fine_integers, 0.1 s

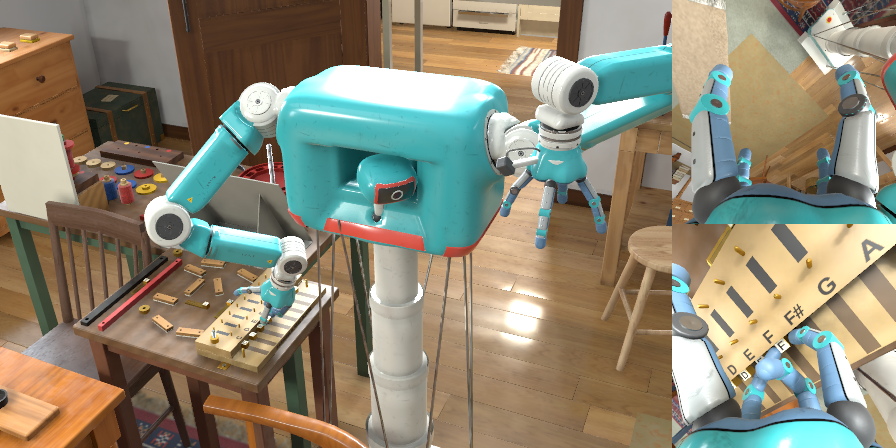R 75 -307 34, 0 -39 -92, -1 92 -39, 67, tips 0 -97 106, 16 0 123, 0 -17 79, -15 0 123. L 269 379 559, 0 0 -100, 1 -100 0, 126, tips 0 73 123, 73 0 123, 0 -73 123, -73 0 123. Base. Camera 1318 573 1162, -76 -41 -50, -45 89 -6
7535,-30738,3373,184,-30785,6176,6680,0,-9750,10573,1606,0,12313,0,-1729,7892,-1461,0,12322,26943,37915,55890,-31371,-99,-61,12610,0,7270,12313,7276,0,12310,0,-7277,12310,-7275,0,12311,0,0,0

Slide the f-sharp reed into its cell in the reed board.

7536,-30737,3367,183,-30786,6180,6664,0,-9829,10487,1493,0,12300,0,-1688,7914,-1499,0,12319,26945,37910,55892,-31371,-100,-71,12610,0,7272,12312,7281,0,12308,0,-7280,12308,-7279,0,12309,16,-1,0
